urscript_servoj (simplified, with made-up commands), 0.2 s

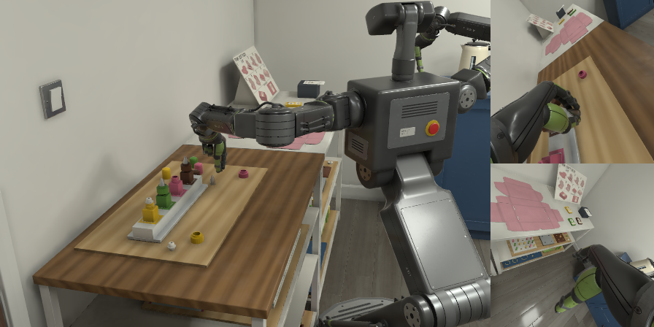R joints -1 114 33 122 -77 74 -136, 382 -306 314, 0 0 -100, 100 0 0, 96, tips 15 -12 123, 21 106 124, 4 106 125, -13 107 122, -28 104 102. L joints 77 131 -84 114 126 -58 -55, 214 512 116, 2 -1 -100, -88 47 -2, 9, tips 15 -33 124, 24 -57 125, 6 -58 125, -10 -42 56, -22 -42 51. Torso joints 342. Base. Camera -1220 925 707, 88 -31 -36, -34 -94 -3
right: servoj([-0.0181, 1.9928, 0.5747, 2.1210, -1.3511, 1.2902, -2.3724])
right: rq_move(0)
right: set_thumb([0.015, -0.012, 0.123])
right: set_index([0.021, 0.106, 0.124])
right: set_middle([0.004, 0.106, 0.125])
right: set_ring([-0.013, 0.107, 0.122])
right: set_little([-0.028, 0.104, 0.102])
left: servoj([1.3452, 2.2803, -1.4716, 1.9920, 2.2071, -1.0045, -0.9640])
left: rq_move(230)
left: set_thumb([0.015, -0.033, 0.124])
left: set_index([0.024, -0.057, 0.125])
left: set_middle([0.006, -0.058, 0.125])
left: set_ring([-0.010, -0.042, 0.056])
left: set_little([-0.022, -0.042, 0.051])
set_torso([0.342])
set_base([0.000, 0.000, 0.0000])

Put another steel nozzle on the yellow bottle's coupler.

left: servoj([1.3664, 2.3107, -1.4597, 1.8331, 2.2494, -1.1141, -1.0549])
left: rq_move(255)
left: set_thumb([0.016, -0.044, 0.121])
left: set_index([0.023, -0.051, 0.123])
left: set_middle([0.006, -0.052, 0.123])
left: set_ring([-0.011, -0.042, 0.056])
left: set_little([-0.021, -0.042, 0.051])
set_base([0.000, 0.000, -0.0002])
